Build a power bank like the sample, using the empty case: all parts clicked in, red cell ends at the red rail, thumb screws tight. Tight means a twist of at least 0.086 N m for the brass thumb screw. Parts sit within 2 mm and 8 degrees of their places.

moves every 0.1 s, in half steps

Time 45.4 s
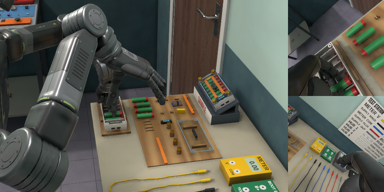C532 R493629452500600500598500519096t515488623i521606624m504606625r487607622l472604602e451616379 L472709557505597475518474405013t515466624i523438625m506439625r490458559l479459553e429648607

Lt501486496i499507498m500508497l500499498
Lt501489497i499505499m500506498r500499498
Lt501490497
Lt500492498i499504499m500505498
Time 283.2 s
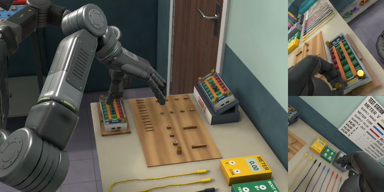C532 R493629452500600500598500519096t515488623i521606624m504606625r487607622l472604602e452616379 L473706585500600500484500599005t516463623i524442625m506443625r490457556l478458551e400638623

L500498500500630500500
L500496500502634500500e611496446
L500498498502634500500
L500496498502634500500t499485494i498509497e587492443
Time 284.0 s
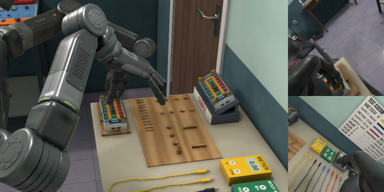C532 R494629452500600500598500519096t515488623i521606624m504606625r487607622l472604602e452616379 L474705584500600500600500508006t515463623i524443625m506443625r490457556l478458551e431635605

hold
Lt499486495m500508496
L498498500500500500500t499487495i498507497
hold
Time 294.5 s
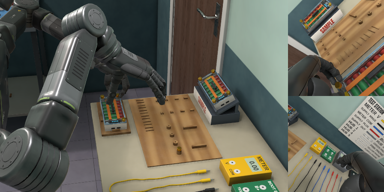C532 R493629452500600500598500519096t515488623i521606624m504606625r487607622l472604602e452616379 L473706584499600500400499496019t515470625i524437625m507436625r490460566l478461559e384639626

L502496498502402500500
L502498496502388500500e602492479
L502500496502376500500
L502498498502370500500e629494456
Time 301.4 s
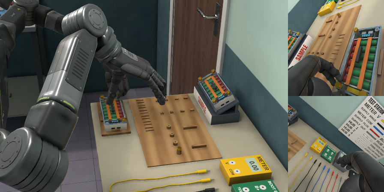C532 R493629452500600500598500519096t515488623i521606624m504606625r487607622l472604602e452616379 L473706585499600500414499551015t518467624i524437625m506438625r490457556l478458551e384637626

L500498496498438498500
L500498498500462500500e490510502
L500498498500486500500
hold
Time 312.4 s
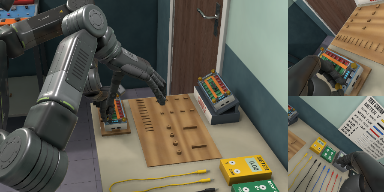C532 R493629452500600500598500519096t515488623i521606624m504606625r487607622l472604602e451616379 L467703540499600500473499404008t515466624i524443626m506443625r490457556l478459551e445624585

L500506502500484500500t500496499i500502499
L498504500500484498500t500497499i500501499m500502499r500500502l501501501
L498504500500486498500t500498499i500500499r500501502l501501502
L498502500500490500500t500499500r500501503l501501503
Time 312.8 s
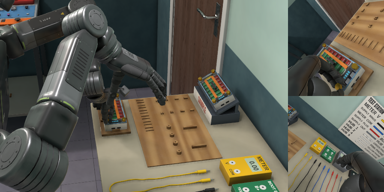C532 R494629452500600500598500519096t515488623i521606624m504606625r487607622l472604602e451616379 L467704540500600500483500401008t515466624i524443625m506443625r490458558l478460553e446626584

L500500500500492500500t501496499i499501500
L500500502500494500500t501492498i499503500m500504499
L498500502t501491497i499504499m500504498r500499498l500499498
Lt500493498
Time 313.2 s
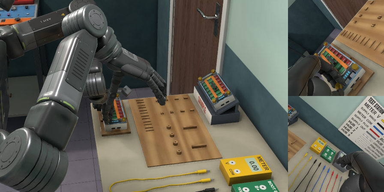C532 R494629452500600500598500519096t515488623i521606624m504606625r487607622l472604602e451616379 L467705540499600500487500401007t516465624i524443626m506443625r490458560l479460554e447626583

Lt500495499i500503499r500499497
Lt500496499i500502499m500503499r500500499
Lt500495498
hold
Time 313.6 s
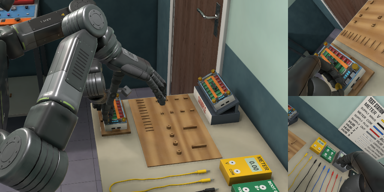C532 R494629452500600500598500519096t515488623i521606624m504606625r487607622l472604602e451616379 L467705540499600500487500401008t515466624i524443625m506443625r490458558l478459553e447626583

L498498502500498500500t500495499
L498500502500494500500t500493498i499503499m500504498
L498502502500492500500t501490498i499504499m499505498r500499499l500500499
L498502500500490500500t501491498l500499499e502490494
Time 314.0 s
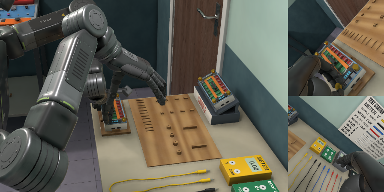C532 R494629452500600500598500519096t515488623i521606624m504606625r487607622l472604602e451616379 L467705540499600500490500400007t516465624i524443625m506443625r490458558l478459552e447627583

L498502500498490500500l500499499e502484488
L498502500500490500500t500494498m500504498r500500499
L498502502500492500500t500496498i499503499e502488492
Lt500498499i499502499m501503498r500500501l501501501
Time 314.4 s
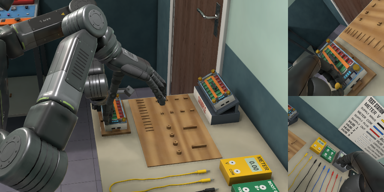C532 R493629452500600500598500519096t515488623i521606624m504606625r487607622l472604602e451616379 L467706540499600500496500400007t516465624i524442625m506443625r490457557l478458551e448624581

Lt500498499m500502499r500501502l501501502
Lt500494498i499503499m500503498
Lt500490498i499505499m500505498l501500500
L498498500500508500500t501487496i499507498m500507497r499499499l500500499
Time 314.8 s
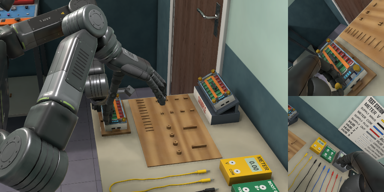C532 R494629452500600500598500519096t515488623i521606624m504606625r487607622l472604602e451616379 L467706540499600500497500400007t515465624i524443625m506443625r490458558l479459553e447624581

L498498500500548498500t501486496m500508497r499499498l500499498
L498500502500596496500t501490496i499506498m499507497e476476532
L498498502500626498500t500492498i499504499m499505498
L496498502500630498500t500494498i499503499m500504498e445468563
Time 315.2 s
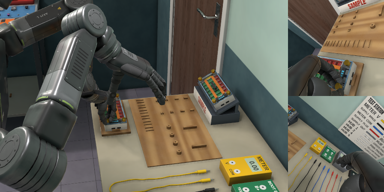C532 R493629452500600500598500519096t515488623i521606624m504606625r487607622l472604602e451615378 L467706540500600500439500421007t515465624i524443625m505444625r490457557l478458551e443620586

L496500502500632500500t500495499m500503499e427492591
L496498502500632500500t500496499i499502499m500502499
L498498502500632500500t500497499m500502499r500500501l500501501
L496498502500628498500t500498499i500502499r500501502l501501502
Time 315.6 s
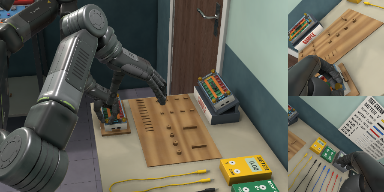C532 R494629452500600500598500519096t515488623i521606624m504606625r487607622l472604602e451616379 L467706541499600500400499497008t516466624i524442625m506444625r490457557l478459552e427618605

L496498502500606498500t499497499e419486551
L498498502498584498500t500494498i499504499m500503499
L500498500498568500500t500490497i498506498m500505498r500499499l500500499
L500500502500562500500t500489497r500499498e488466492
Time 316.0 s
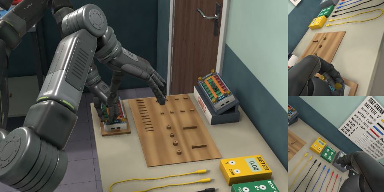C532 R493629452500600500598500519096t515488623i521606624m504606625r487607622l472604602e451616379 L467706541500600500414500552007t516465624i524443625m506444625r490458558l478459553e415614611

L500498502500554500500l500499498e494480494
L500498502500546500500t500490497e494496502
L500498502500540500500t500491497r500499499e498504502
L500498502500538500500t499493498i499505499m500504498e502504500
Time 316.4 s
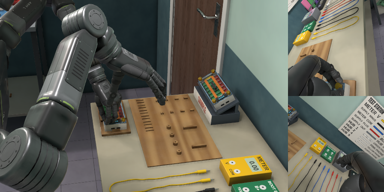C532 R493629452500600500598500519096t515488623i521606624m504606625r487607622l472604602e451616379 L467706541500600500432500573006t516465624i524442625m506444625r490457556l478458551e414612611

L500498500500538498500e498522510
L500500500500538498500t499494498i499505498
L498500500500542500500t499495499i500503499m500502499e490568530
Re500500500 L498500502500556500500t499497499i500502499r500501501l500500501e494594530
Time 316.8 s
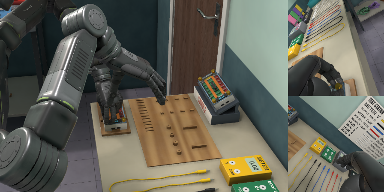C532 R493629452500600500598500519096t515488623i521606624m504606625r487607622l472604602e451616379 L467706541500600500452500588007t516465624i524443625m506444625r490457556l478458551e413619614

L498498502500574500500t499496499e506606520
L498498502500588500500r500501501l501501501
L498500500500606500500i499503499r500500501l501501501
L500500498500620500500t499495499i499504499m500503499
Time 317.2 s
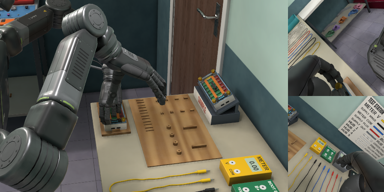C532 R494629452500600500598500519096t515488623i521606624m504606625r487607622l472604602e451616379 L467706541500600500517500599008t515465624i524442625m506443625r490458558l479459552e418635615

L500500498500630500500e591520437
L500498500500632500500t499495498r500500499
L500498500502632498500t499496499i499503499m500502499e587498419
L500500498502632498500t499498499i500502499r500500501e579494417
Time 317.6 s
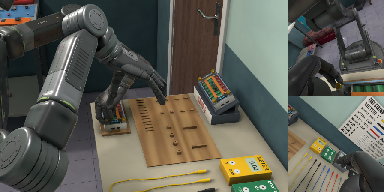C532 R494629452500600500598500519096t515488623i521606624m504606625r487607622l472604602e451616379 L467706541500600499580500560008t515465624i524442626m506444625r490458557l479459553e434638602

L500498498502634498500l500500501e571480415
L500500500502636498500t499497499r500501502e561478417
L500498500504634498500t499494498i499504499
L500498500504628498500t500491497i498506498m500503499r500500499l500500499e531480446
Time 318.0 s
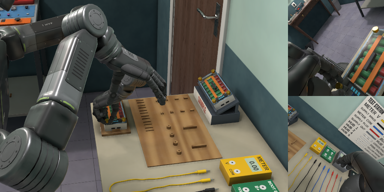C532 R494629452500600500598500519096t515488623i521606624m504606625r487607622l472604602e451616379 L467706540500600498597500475008t515465624i525442625m506444625r490459559l478459554e446635588

L500498502504590498500t500490497i498507498r500499498l500499498
L500498502502544498500m500504498r500499498
Lr500499498
Lt500492498
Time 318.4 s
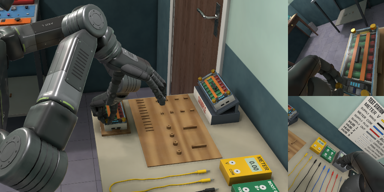C532 R493629452500600500598500519096t515488623i521606624m504606625r487607622l472604602e451616379 L467706540500600499579500439006t515465624i524442626m506445624r490457557l478458552e448633583

Li499506498m500503499
L500498502500496498500t500496499i499503499m500502500
L500496502500492498500t500499500i500501500m500501500
L500496502500468500500t500501500i500499500m500499500
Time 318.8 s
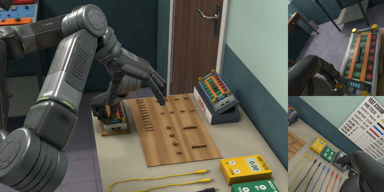C532 R493629452500600500598500519096t515488623i521606624m504606625r487607622l472604602e451616379 L467705540500600500582500442008t514465624i524441626m506444625r490457556l478458551e448633584

L500496502500424500500t500502500i500499500m500499499e490506520
L500496504500388500500t500502500i500498500m500498499
L500496506500372500500t500503499i500497499m500498499e461508559
L498498506498370500500i500497499m500498499
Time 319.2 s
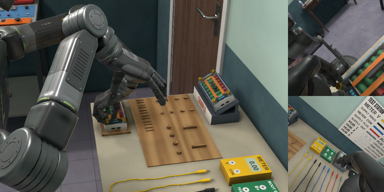C532 R494629452500600500598500519096t515488623i521606624m504606625r487607622l472604602e451616379 L468705541500600500600500499013t514468624i524439626m506440625r490457556l478458551e444635590

L496498504498368500500t501501500i500498500e437506579
L494498502498368500500
L496498502498366500500e413494583
L496498502498368498500i500499500m500498500r500501502l500501501
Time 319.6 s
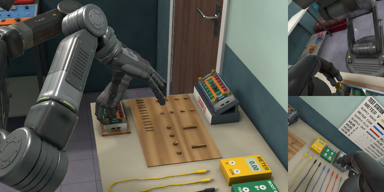C532 R494629452500600500598500519096t515488623i521606624m504606625r487607622l472604602e451616379 L467705541500600501555499584016t515469624i524437626m506439624r490457557l478458551e431635606

L494498502498368498500
L494498500498378498500e413482555
L494498500496398500500t500501500m500499501r500500502l500500502
L496496498498416500500r500500503e452462521
